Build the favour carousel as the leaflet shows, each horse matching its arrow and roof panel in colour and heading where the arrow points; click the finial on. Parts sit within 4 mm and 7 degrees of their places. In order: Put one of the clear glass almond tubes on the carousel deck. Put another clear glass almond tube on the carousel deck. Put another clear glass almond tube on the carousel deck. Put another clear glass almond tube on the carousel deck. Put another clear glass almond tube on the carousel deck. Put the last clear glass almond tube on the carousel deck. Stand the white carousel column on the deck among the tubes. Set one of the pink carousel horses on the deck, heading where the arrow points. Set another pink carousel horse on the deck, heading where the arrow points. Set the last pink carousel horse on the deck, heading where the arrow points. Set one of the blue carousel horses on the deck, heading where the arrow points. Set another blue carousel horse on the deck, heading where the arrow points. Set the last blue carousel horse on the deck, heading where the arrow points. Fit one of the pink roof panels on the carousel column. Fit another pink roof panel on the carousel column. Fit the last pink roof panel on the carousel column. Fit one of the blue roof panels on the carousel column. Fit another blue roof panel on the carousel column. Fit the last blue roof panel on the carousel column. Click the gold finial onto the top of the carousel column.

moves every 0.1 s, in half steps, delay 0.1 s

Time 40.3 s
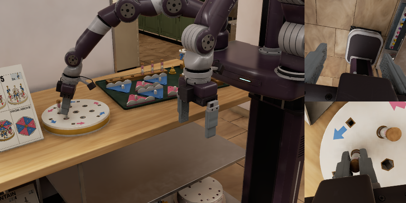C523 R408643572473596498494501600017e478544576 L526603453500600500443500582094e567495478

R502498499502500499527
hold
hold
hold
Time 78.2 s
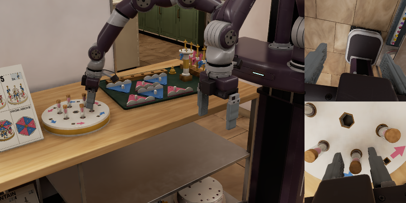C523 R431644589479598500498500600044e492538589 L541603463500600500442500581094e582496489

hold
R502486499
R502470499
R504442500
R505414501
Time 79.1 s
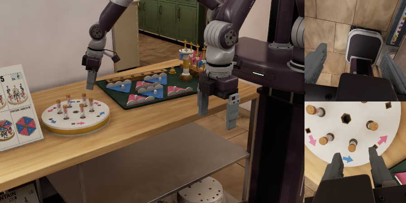C523 R434621592478597500502500600052e499519591 L541603463500600500442500581094e582496489

R587436583501528497500
R592466588499530498511
R594486591500530500500
R594494591502530499511
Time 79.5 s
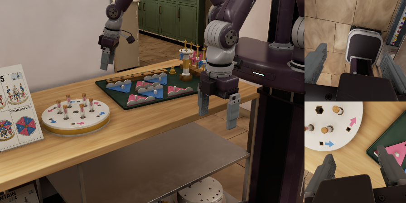C523 R452607609478597504521501598074e513502599 L541603463500600500442500581094e582496489

R595498590502530499500
R595498590502532499509
R594498591502532499500
R595498590502530499500
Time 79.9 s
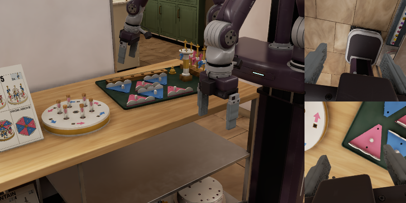C523 R469606627478597509540501592094e524496608 L541603463500600500442500581094e582496489

R596498592502530499500
R596498592502530499500
R595498590503530498500
R596498592503532498500
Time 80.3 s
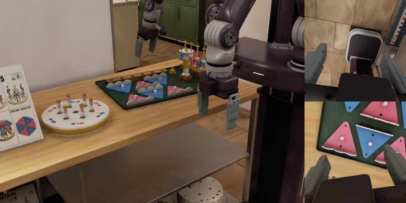C523 R491606649480597514562501579094e534494616 L541603463500600500442500581094e582496489

R596500592502532499500
R596500592502530499500
R597500589502530499500
R598498591503532498500
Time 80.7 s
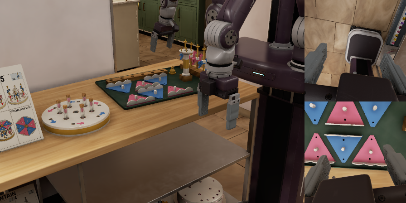C523 R511606669484597518578501563094e543494625 L541603463500600500442500581094e582496489

R596498592503532498500
R594500588503530498500
R588504582503528498500
R579510570502526499500
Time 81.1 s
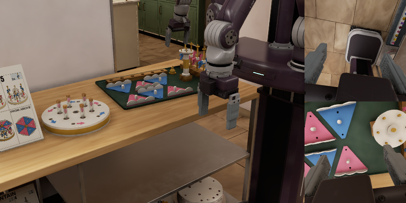C523 R531606689488597522590501543094e551497635 L541603463500600500442500581094e582496489

R555518549502518499500
R531522526502510499500
R515516510
hold
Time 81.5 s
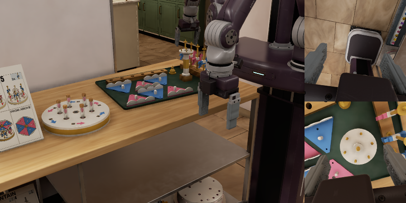C523 R543610701491597524595501531094e556502642 L541603463500600500442500581094e582496489

R502498499
R502496499502500499500
R502498499
hold
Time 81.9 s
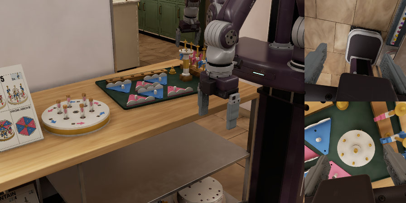C523 R543611701492597525595500530094e556503643 L541603463500600500442500581094e582496489

hold
hold
R500508500
R501520502
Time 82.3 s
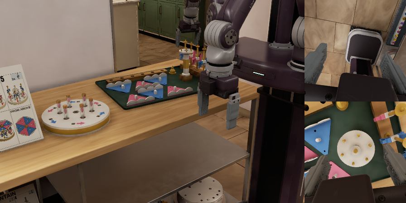C523 R543611701492597525595500530094e556503643 L541603463500600500442500581094e582496489

R500536504
R500546507
R498540508503500501500
R499530505503500501496
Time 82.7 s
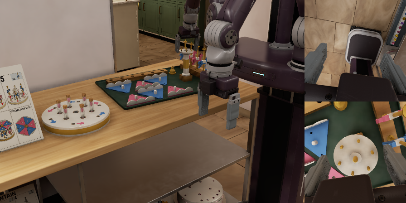C523 R543620703492597525595500530094e555508647 L541603463500600500442500581094e582496489

R500520504
R501514502
hold
hold
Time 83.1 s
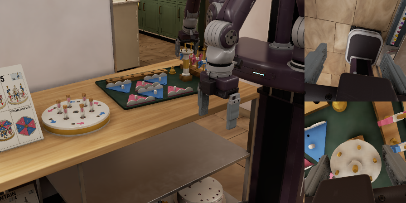C523 R542624704492596525595500530090e554512650 L541603463500600500442500581094e582496489

R502498499
R502498499500500500475
hold
hold
hold
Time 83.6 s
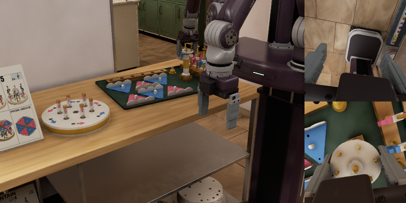C523 R542624704492596525595500530075e554512650 L541603463500600500442500581094e582496489

hold
hold
R502486499
R502468499
R499438498
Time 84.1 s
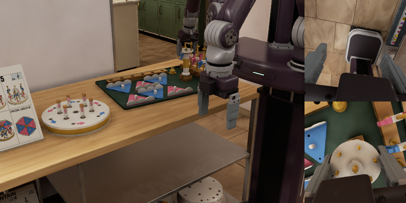C523 R542623704492596525595500530075e554512650 L541603463500600500442500581094e582496489

R496410493500498500500
R483394482500494500500
R463396466500490500500
R436418443500484500500
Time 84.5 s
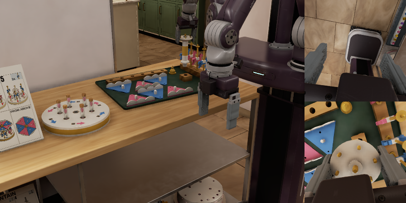C523 R539603701491596526594500533075e555500641 L541603463500600500442500581094e582496489

R413446424497478499500
R402472414497474499500
R402490409498472501500
R402498409499472503500
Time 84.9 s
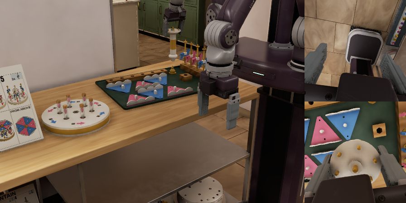C523 R521594685489596524588498548075e550491627 L541603463500600500442500581094e582496489

R402498409497474502500
R401498408497472502500
R401498408498472501500
R403498407498472501500
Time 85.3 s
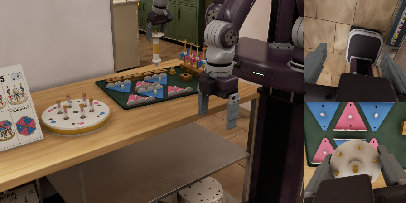C523 R499594665484596521576499565075e543490618 L541603463500600500442500581094e582496489

R403498407499472503500
R401498408498474504500
R402498409497474502500
R404498408498472501500
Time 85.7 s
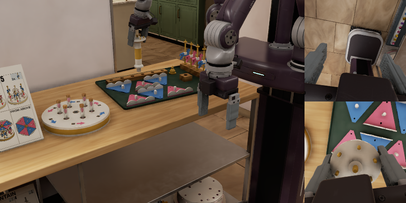C523 R477594645480596517562499578075e534491611 L541603463500600500442500581094e582496489

R403498407499472503500
R403498407499472503500
R404498408498472501500
R402498409497474502500
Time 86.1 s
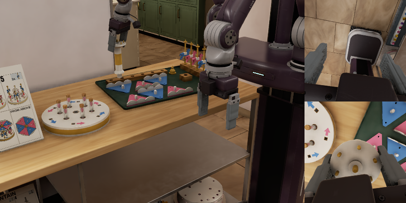C523 R456594625477597513545498589075e523495604 L541603463500600500442500581094e582496489

R402500409498474504500
R404498408499472503500
R403500407499472503500
R404510408499474503500
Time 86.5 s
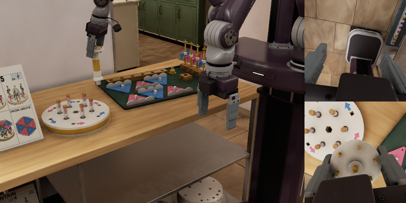C523 R434594605476597508526499597075e510503596 L541603463500600500442500581094e582496489

R409526414499476503500
R430554432499480503500
R453574451498486504500
R477562474498492504500
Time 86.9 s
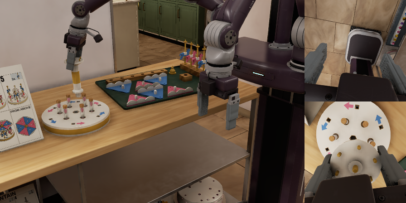C523 R417603589475597504510499599075e497519589 L541603463500600500442500581094e582496489

R494536490499496503500
R502514496
hold
hold
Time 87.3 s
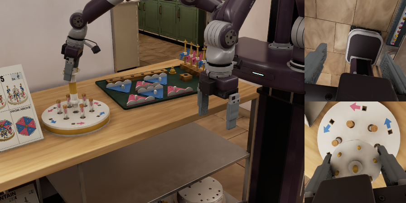C523 R415610587474596502508500600075e493527588 L541603463500600500442500581094e582496489

hold
R503498501
R503502501
R503506501
R503506501
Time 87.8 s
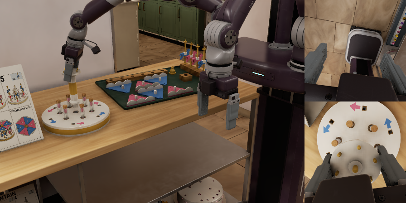C523 R415611587474596502508500600075e493527588 L541603463500600500442500581094e582496489

R503508501
R504508502
R504508502
R503506501
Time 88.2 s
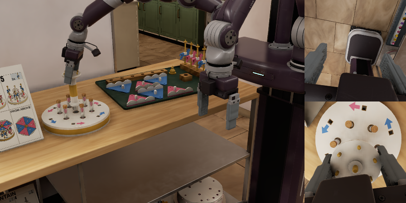C523 R414614587474596502508500600075e493529588 L541603463500600500442500581094e582496489

R503506501
R503508501
R503508498
R503508498
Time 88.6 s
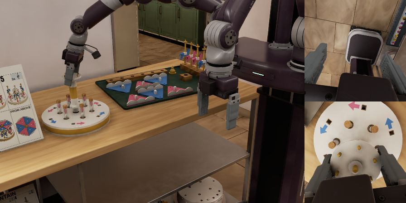C523 R414616587474596502508500600075e492530588 L541603463500600500442500581094e582496489

R504508500
R503508501
R503506501
R504506500
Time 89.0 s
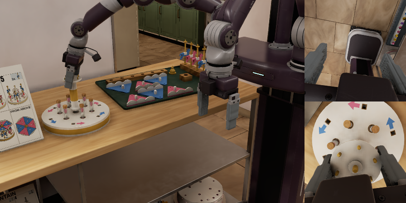C523 R414619587474596502508500600075e492532588 L541603463500600500442500581094e582496489

R504508500
R503508498
R502506499
R503506501
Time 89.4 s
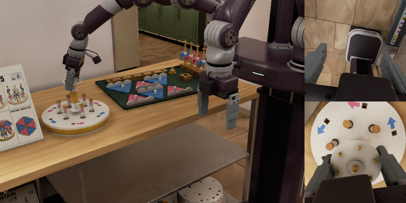C523 R414621587474596502508500600075e491533588 L541603463500600500442500581094e582496489

R503506501
hold
hold
hold
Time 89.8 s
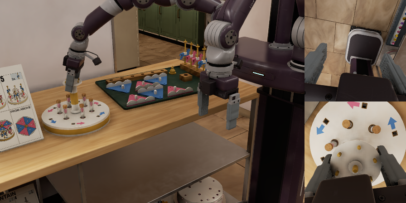C523 R414622587473596502508500600075e491534588 L541603463500600500442500581094e582496489

R503500498500500500519
hold
hold
R503496501
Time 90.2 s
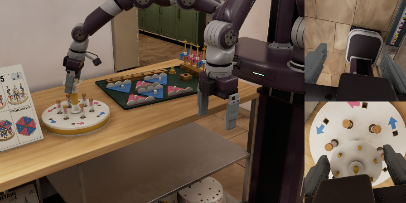C523 R414623587473596502508500600094e491535588 L541603463500600500442500581094e582496489

hold
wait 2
R502484499
R502466499
R504444500
